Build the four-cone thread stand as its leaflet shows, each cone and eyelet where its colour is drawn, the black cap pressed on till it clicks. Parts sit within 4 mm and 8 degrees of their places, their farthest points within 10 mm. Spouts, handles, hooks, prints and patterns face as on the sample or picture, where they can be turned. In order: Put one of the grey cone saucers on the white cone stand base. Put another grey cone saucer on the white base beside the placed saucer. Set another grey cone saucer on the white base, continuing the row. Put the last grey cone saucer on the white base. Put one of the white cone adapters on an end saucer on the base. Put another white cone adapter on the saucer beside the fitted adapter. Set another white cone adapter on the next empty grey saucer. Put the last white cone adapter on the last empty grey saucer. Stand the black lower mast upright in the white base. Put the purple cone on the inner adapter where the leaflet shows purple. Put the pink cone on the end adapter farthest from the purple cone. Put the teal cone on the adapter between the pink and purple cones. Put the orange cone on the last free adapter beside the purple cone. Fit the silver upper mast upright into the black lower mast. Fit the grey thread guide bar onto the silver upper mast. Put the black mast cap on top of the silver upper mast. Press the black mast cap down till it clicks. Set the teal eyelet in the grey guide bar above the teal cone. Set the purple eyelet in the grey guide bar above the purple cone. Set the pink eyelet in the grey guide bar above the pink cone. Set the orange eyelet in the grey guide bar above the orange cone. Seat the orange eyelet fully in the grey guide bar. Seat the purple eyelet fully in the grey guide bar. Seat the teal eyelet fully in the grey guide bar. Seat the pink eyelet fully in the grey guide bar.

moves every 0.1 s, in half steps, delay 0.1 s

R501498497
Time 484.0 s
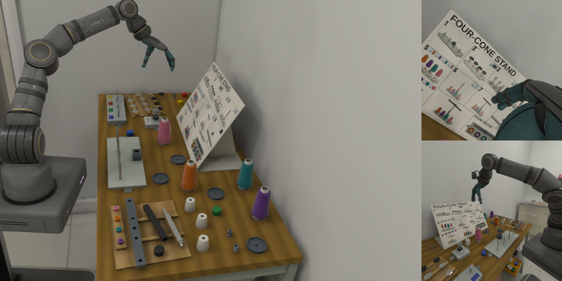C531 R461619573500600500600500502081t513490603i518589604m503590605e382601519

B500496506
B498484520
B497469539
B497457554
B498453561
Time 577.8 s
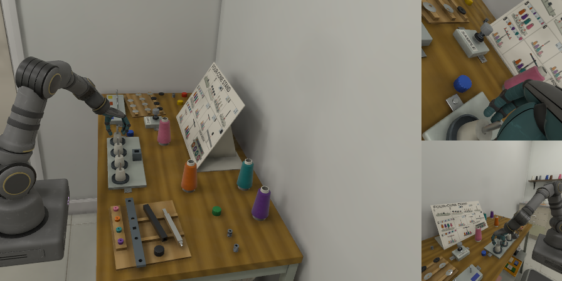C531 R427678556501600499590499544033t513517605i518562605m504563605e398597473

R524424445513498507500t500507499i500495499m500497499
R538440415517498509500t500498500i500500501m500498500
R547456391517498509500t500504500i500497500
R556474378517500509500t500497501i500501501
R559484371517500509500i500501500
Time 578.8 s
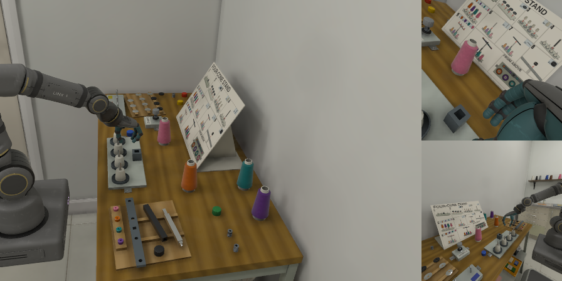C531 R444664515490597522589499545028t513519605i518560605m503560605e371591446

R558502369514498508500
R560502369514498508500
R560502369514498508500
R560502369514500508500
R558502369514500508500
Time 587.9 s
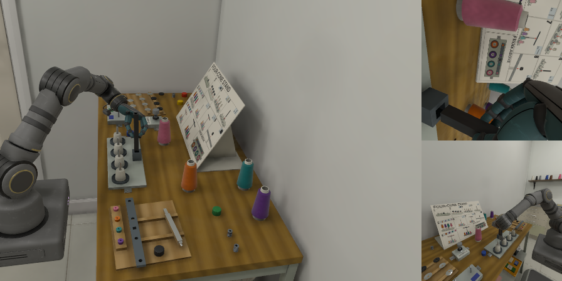C531 R449668532519557420597500524012t513526604i518550605m503550605e404609489

R503506498
R502508499
R499508498
R500508500
R499508498
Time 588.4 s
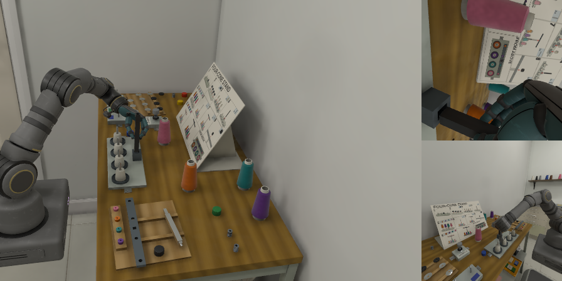C531 R449669532520555419597501525012t512526604i518549605m503550605e405610491

R502506499
hold
hold
hold
R501498497t502507498m501498500
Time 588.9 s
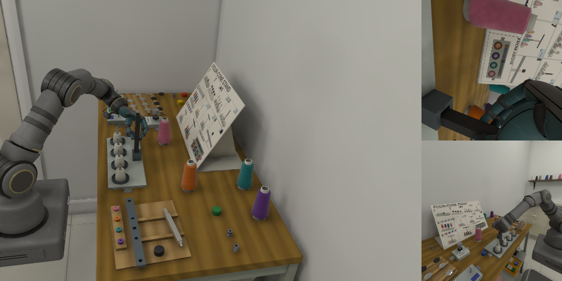C531 R449670532520555419597500525012t511525604i518549605m503550605e405611491

R501494497
R501490497
R501488497
hold
hold
hold
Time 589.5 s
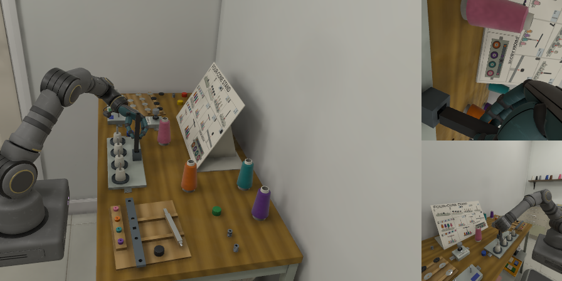C531 R449668532520555419597501525012t512526604i518549606m504550606e404610490

hold
hold
hold
Rt502507498
hold
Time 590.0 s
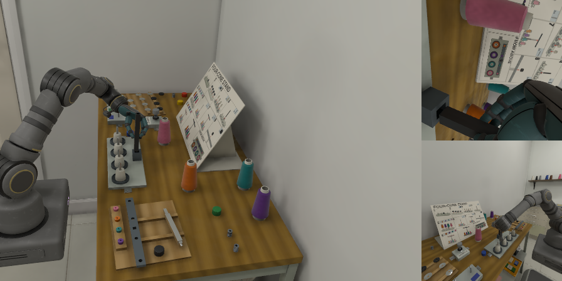C531 R449668532520555419597501525012t512526604i518549606m504550606e404610490

hold
R500500500499500498500
R500500500500500496500
R500500500501498493500
R500500500500498491500
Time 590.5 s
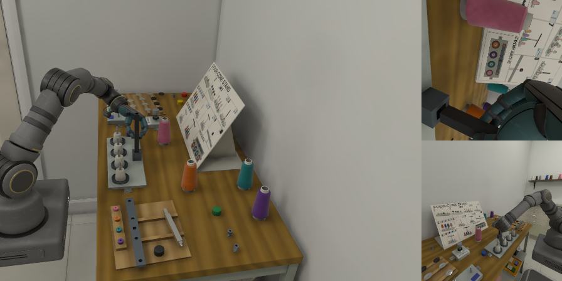C531 R449668532521554419597499525012t513526604i518550606m504550605e404610491

R500504500
R500508500500500496500
R501510497
R501510497
hold
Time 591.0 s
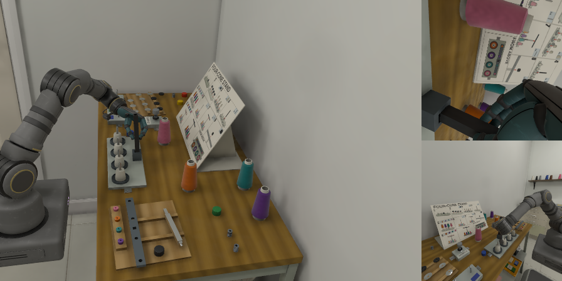C531 R449669533524553419597495525012t513526604i518550606m504550605e404611492

hold
hold
R502500499
R502494499
R502490499
R501488497
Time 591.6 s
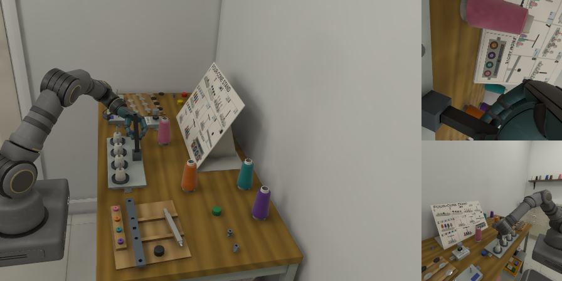C531 R449670533524553419597495525012t513525604i518550606m504550605e404611492

hold
R501492497
hold
hold
hold
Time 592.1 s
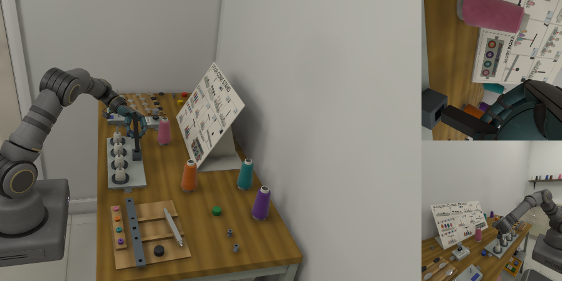C531 R449668533524553419597496525012t513525604i518550606m504550605e404610491

R502500499500498504500
R502500499499498507500
R503502496500496509500
R503502496500496509500
R501504497
R502508499500498504500
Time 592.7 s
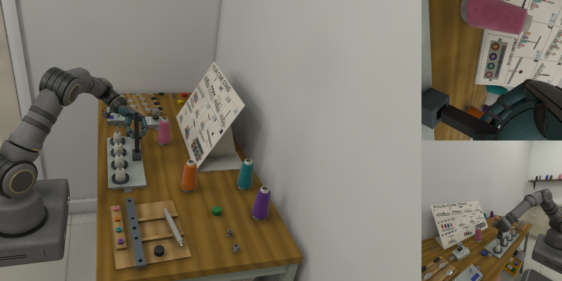C531 R449669532523554419596500527012t513525604i518550606m504550605e404609490

R500510500
R502512499
hold
hold
hold
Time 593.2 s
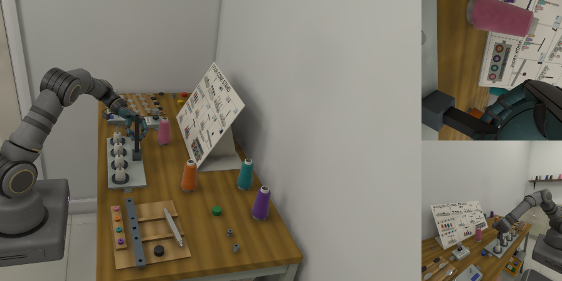C531 R449671533523555419596501528012t513525604i518550606m504550605e404610490

hold
R501508497t502513496i499491496m499496498
R501516497t503521493i499486494m500494497
R501526497t504523491i499484493m500493497
R501532497t504523491
R501532497
R502530499
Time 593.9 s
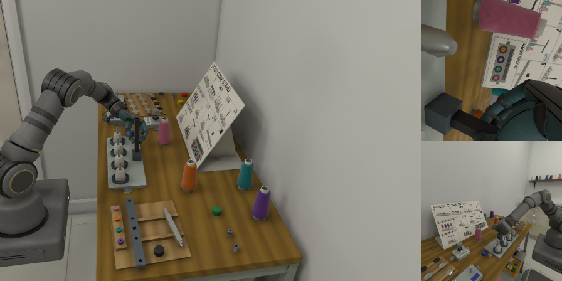C531 R449674532523555419596501528010t513527604i518549605m504549605e405611491

R502520499
hold
R501504497
hold
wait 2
R501502497502500499500
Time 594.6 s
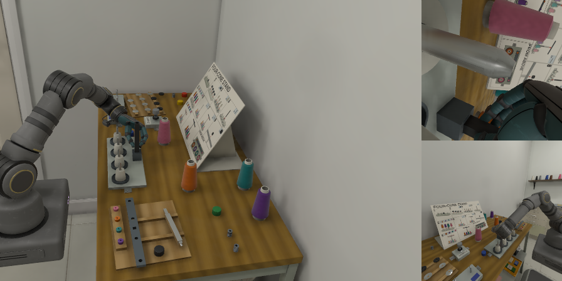C531 R449677532523555419596501528010t513527604i518549605m504549605e405612493

hold
Rt504517494i499488495m500495498
Rt501506498i499496498m500498499
Rt500499500i500501500m500501500
Rt500499500i500501500m500501500
R501502497t500498500i500502500m500502500
Rt500498500i500502500m500503500
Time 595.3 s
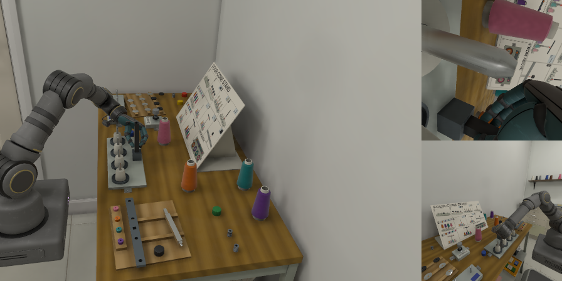C531 R449678532523555420596500528014t512525604i518551605m503551605e405612492

Rt501495500i500507500m500507500
Rt501493500i500509500m500509500
Rt501495500
hold
R501498502
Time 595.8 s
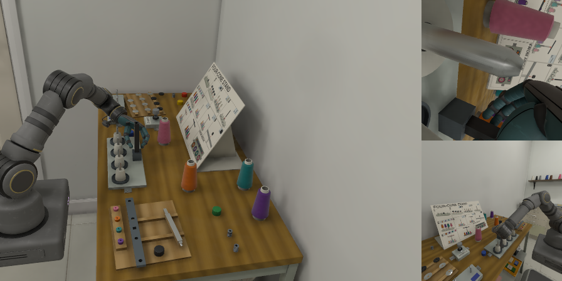C531 R449678532523555420596501528028t513519604i518559605m503559605e405612492

R499492510
R496482521t500497500i500503500m500503500
R491466530503502501500t500492500i500508500m500508500
R492450532507504501500t500487500i500513500m500513500
R496424521514510501500
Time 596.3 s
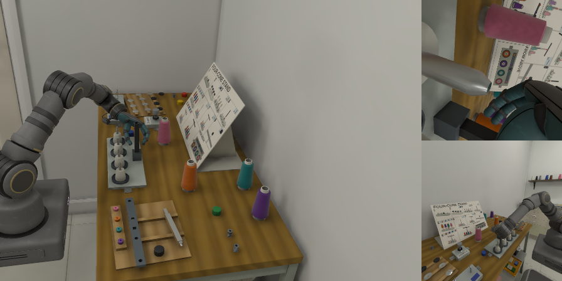C531 R448676535523555420596500528036t513516604i518563605m503564605e405613494

R502400508523516504500m500506500
R512380493530522504500
R524372482537524505500
R541380470540526503500
R557394459541526500500
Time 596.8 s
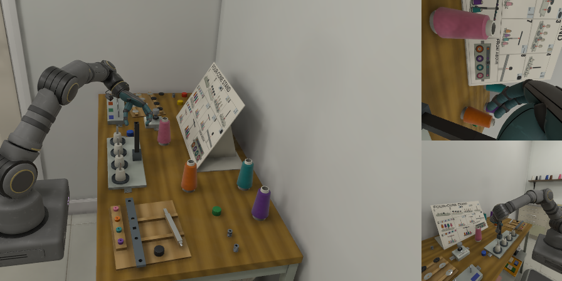C531 R449656537513568428599499516056t513505604i518574605m503574605e403608489

R576418447541526496500
R592438435540526494500
R607460425541524491500
R616476420538524490500
R620488415537524489500
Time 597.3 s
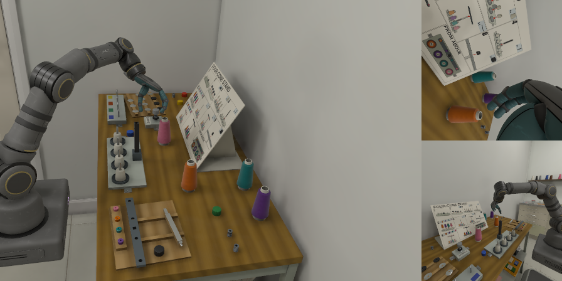C531 R464640527503587450600495497057t513505604i518574605m503574605e404601478

R622496414535522490500
R622498414537522489500
R622498414536522487500
R622498414536522487500
R622498414534522488500
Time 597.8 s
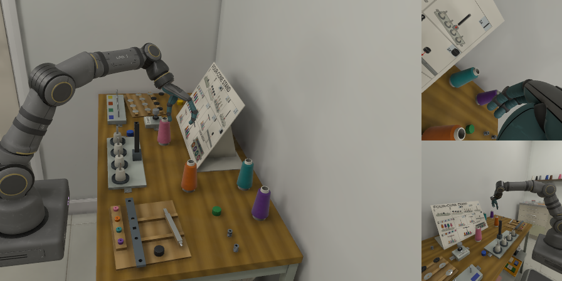C531 R489639511504597474597490478057t513505604i518574605m503574605e408599469

R622500414535522490500
R622500414535522490500e555528472
R620500415536522487500e560534471
R619500413536522487500
R620500415536522487500
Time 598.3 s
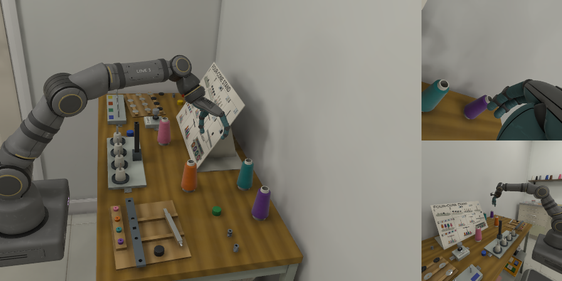C531 R514639494509600498591491460057t513505604i518574605m503574605e418603463

R618502416536522487500
R615512418536524487500
R608526422537524484500
R596546430538526481500
R582564441537526480500
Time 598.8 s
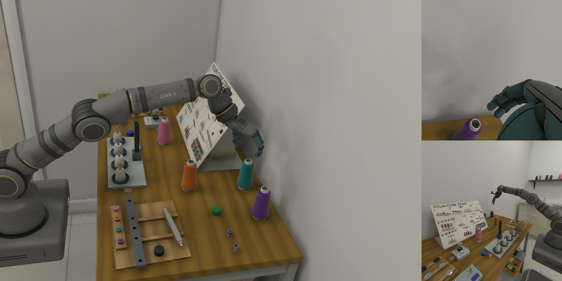C531 R539640478519596522583496444057t513505604i518574605m503574605e434619460

R560580455534526479500
R540588469530524479500
R520580482523518483500
R507560492516512487500
R502534495
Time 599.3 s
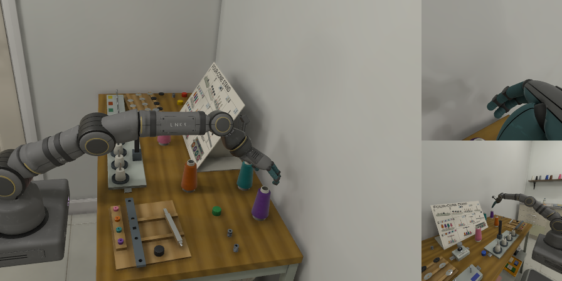C531 R552656469538584538571500430057t513505604i518574605m503574605e437623454

hold
R500504500
hold
hold
hold
R500506500
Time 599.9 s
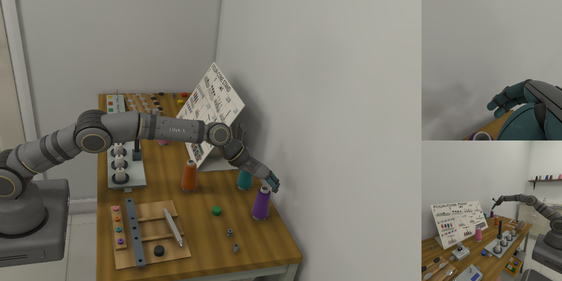C531 R552660469541582540569500428057t513505604i518574605m503574605e436621454

R500514500
R500530500
R500542500
R501548497
R500546500
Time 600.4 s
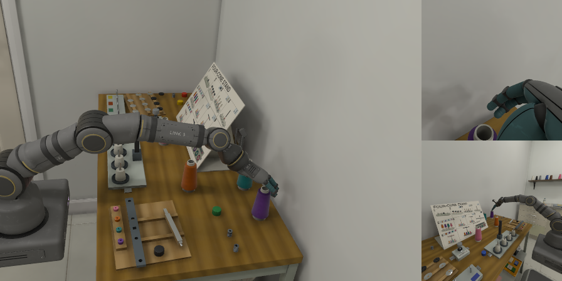C531 R552665469541582540569500428057t513505604i518574605m503574605e436621454

R500534500
R500524500
hold
hold
hold
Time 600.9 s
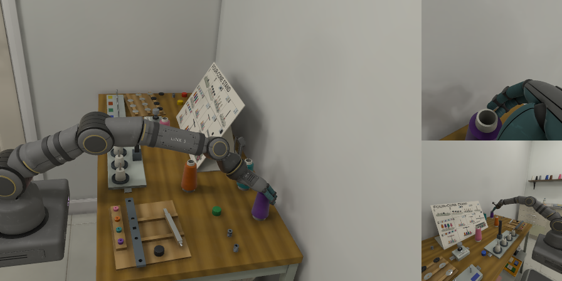C531 R552672469541582540569500428057t513505604i518574605m503574605e437623454

Rt500505500i499497500m500497500
Rt500511500i499491500m500492500
Rt500514500i500488500m500488500
Rt500512500i500488500m500488500
Rt500502500i500498500m500499500
Rt500509499i500495499m500498499
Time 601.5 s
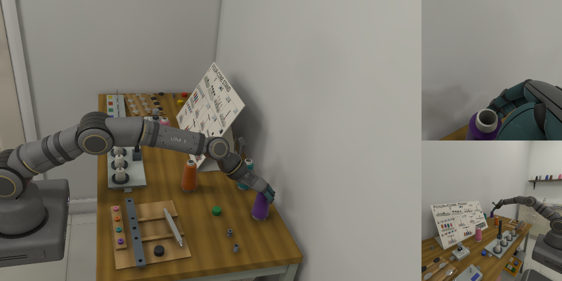C531 R552671469541582540569500428035t513516604i518563605m503563606e437623454

Rt501519496i500490498m500496498
Rt502523494i499486497m500493498
hold
R499488498t502523493i499484496m501490497
R499472498
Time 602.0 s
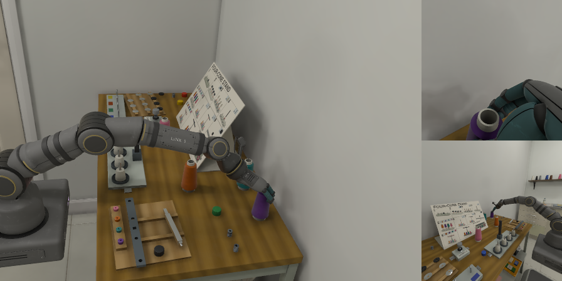C531 R552671469541582540569500428032t513519604i517563605m503564605e437623454

R500438500
R500410500
R499384498500498500500
R499370498500496500500
R494362501
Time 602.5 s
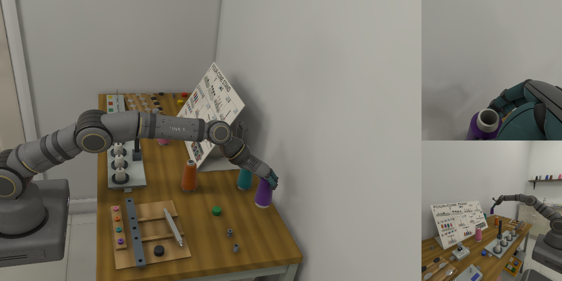C531 R552656469541582540570500428032t513519604i518562605m504563605e436621454

R488364507500496500500
R469374517500494500500
R449384528500494500500
R426402539500494500500
R408424549500496500500e408382482
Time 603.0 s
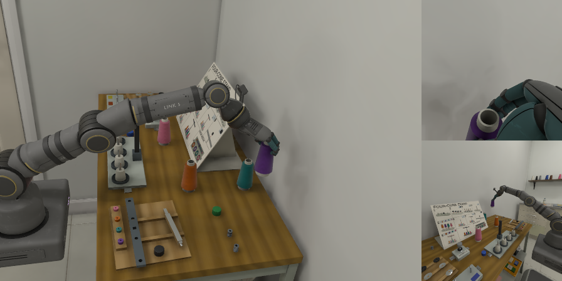C531 R547630472540582541572500431032t513519604i518562605m504563605e436623457

R394452556500496500500e388382480
R384474562500494500500
R377490566
R377498566
R377500566501496502500
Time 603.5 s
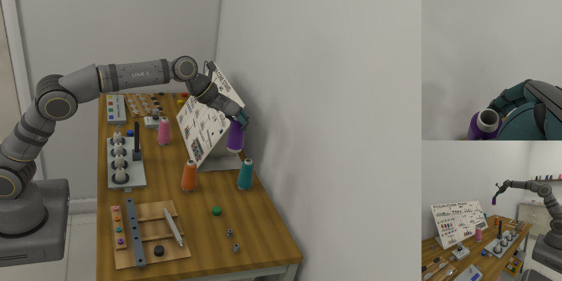C531 R524621485539582543574499433032t513519604i518562605m504563605e415600454

R377502566501496502500
R377502566501494502500
R377500566
R379500567498494501500
R379500567
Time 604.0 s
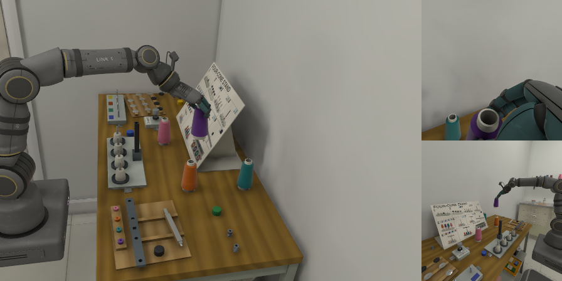C531 R498621499538581544576500435032t513519604i518562605m504563605e393591455

R379500567498496501500
R379498567499496503500
R379500567501496502500
R379500567501496502500
R379500567501496502500
